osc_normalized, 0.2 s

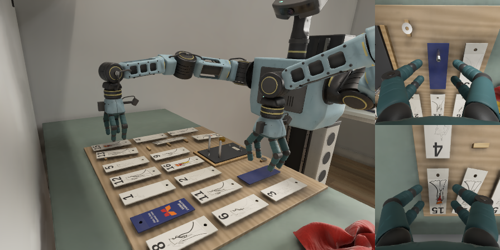R 638 -286 61, 0 0 -100, -2 100 0, 55, tips 19 -36 131, 19 36 131, -19 36 131, -19 -35 131. L 319 130 60, 0 0 -100, -1 100 0, 55, tips 19 36 131, 19 -36 131, -19 -36 131, -19 36 131. Base. Camera 837 515 357, -51 -80 -31, -85 53 3

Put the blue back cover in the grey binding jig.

[0.000, 0.000, 0.000, 0.000, 0.000, 0.000, 0.01, 0.000, 0.000, 0.000, 0.000, 0.000, 0.000, 0.000, 0.000, 0.000, 0.000, 0.000, 0.000, 0.001, 0.006, -0.039, 0.000, 0.000, 0.000, 0.00, 0.000, 0.000, 0.000, 0.000, 0.000, 0.000, 0.000, 0.000, 0.000, 0.000, 0.000, 0.000, 0.000, 0.000, 0.000]
